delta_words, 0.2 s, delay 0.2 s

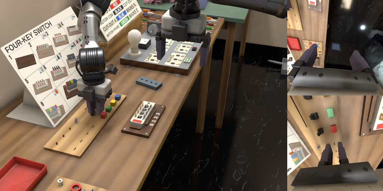R -151 657 978, 0 100 0, 94 0 -34, 18. L 93 387 803, 0 100 0, 94 0 -34, 94. Base. Camera 1528, 0 53 85, 100 0 0

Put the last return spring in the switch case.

R left 63 down 5 near 6 tipaway 0 L right 0 B500500500
